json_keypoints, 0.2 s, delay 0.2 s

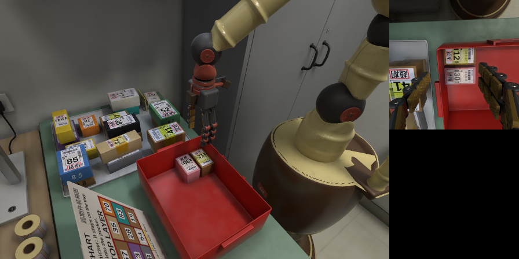R 431 -132 177, 1 -1 -100, -22 98 -1, 84. Base. Camera 657 395 672, -28 -71 -65, -94 33 5
{"arm": {"points": [430.4, -131.5, 297.1, 442.4, -183.2, 177.6, 419.8, -81.7, 176.6]}, "base": [0.0, 0.0, 0.000]}

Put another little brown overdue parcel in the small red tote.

{"arm": {"points": [488.8, -211.6, 286.6, 500.6, -265.3, 166.7, 478.1, -157.9, 166.6]}, "base": [0.1, -0.1, 0.000]}
